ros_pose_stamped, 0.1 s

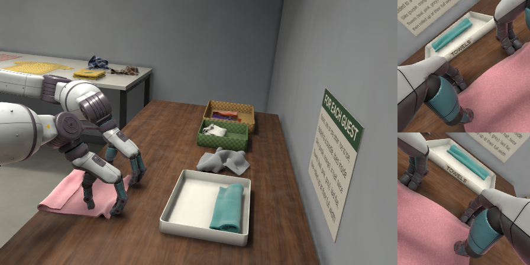R 868 -15 822, -3 -1 -100, 100 5 -3, 48, tips 21 23 153, 30 92 155, 6 92 154. L 864 164 821, -3 0 -100, -100 10 3, 49, tips 21 -22 153, 30 -93 155, 6 -91 154. Base. Camera 1219 -923 1402, -10 94 -33, 99 14 9
right_pose: {position: {x: 0.8678, y: -0.0149, z: 0.8217}, orientation: {x: -0.690, y: -0.724, z: 0.011, w: 0.007}}
right_gripper: {position: 0.0485}
right_thumb: {thumb_x: 0.0213, thumb_y: 0.0229, thumb_z: 0.1533}
right_index: {index_x: 0.0295, index_y: 0.0920, index_z: 0.1549}
right_middle: {middle_x: 0.0060, middle_y: 0.0917, middle_z: 0.1543}
left_pose: {position: {x: 0.8645, y: 0.1644, z: 0.8213}, orientation: {x: 0.672, y: -0.740, z: -0.010, w: 0.011}}
left_gripper: {position: 0.0494}
left_thumb: {thumb_x: 0.0213, thumb_y: -0.0224, thumb_z: 0.1535}
left_index: {index_x: 0.0298, index_y: -0.0928, index_z: 0.1546}
left_middle: {middle_x: 0.0060, middle_y: -0.0915, middle_z: 0.1544}
base: {forward: 0.0000, left: 0.0000, turn_left: 0.000}

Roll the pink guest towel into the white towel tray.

right_pose: {position: {x: 0.8681, y: -0.0151, z: 0.8198}, orientation: {x: -0.690, y: -0.724, z: 0.013, w: 0.008}}
right_gripper: {position: 0.0166}
right_thumb: {thumb_x: 0.0233, thumb_y: 0.0489, thumb_z: 0.1473}
right_index: {index_x: 0.0295, index_y: 0.0740, index_z: 0.1509}
right_middle: {middle_x: 0.0060, middle_y: 0.0826, middle_z: 0.1523}
left_pose: {position: {x: 0.8648, y: 0.1643, z: 0.8194}, orientation: {x: 0.672, y: -0.740, z: -0.010, w: 0.011}}
left_gripper: {position: 0.0243}
left_thumb: {thumb_x: 0.0233, thumb_y: -0.0444, thumb_z: 0.1485}
left_index: {index_x: 0.0298, index_y: -0.0788, index_z: 0.1515}
left_middle: {middle_x: 0.0060, middle_y: -0.0835, middle_z: 0.1524}
base: {forward: 0.0001, left: 0.0001, turn_left: 0.000}
